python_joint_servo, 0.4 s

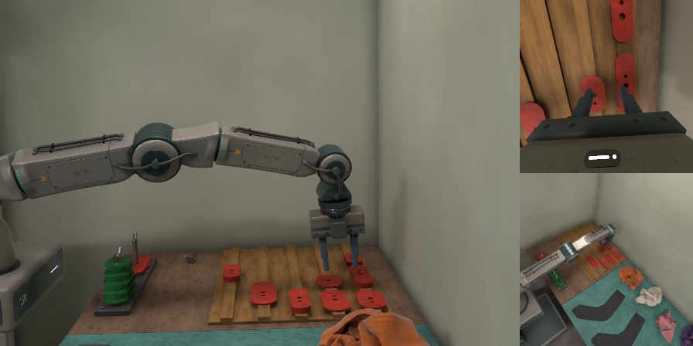R joints 1 75 19 29 -9 71 96, 803 80 54, 9 17 -98, 100 -2 8, 50. Torso joints 498. Base. Camera 648 -1321 478, -1 99 -16, 100 0 -3
arm.servo_j([0.021, 1.304, 0.326, 0.511, -0.154, 1.245, 1.679])
arm.gripper.move(0.050)
torso.move(0.498)
base.move(0.000, 0.000, 0.000)

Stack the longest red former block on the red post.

arm.servo_j([0.017, 1.319, 0.326, 0.482, -0.154, 1.259, 1.678])
base.move(0.012, 0.000, 0.000)
